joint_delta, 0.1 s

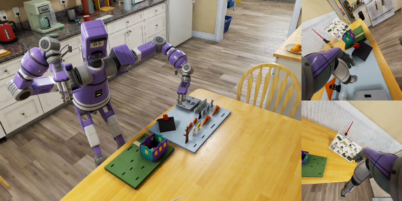R joints 152 60 -65 106 -89 115 -128, 418 -275 497, 0 0 -100, 99 -15 0, 96, tips 15 -12 123, 21 106 124, 4 106 125, -13 107 122. L joints 77 103 -71 98 141 -53 -83, 369 444 116, 5 -6 -100, -57 82 -8, 31, tips 14 -24 124, 24 -70 125, 7 -70 125, -10 -40 66. Torso joints 403. Base. Camera 1500 -505 1111, -71 44 -55, 56 83 -5

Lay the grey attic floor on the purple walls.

L505475490369525359360500t500500500m500501500r500500500 B500500500
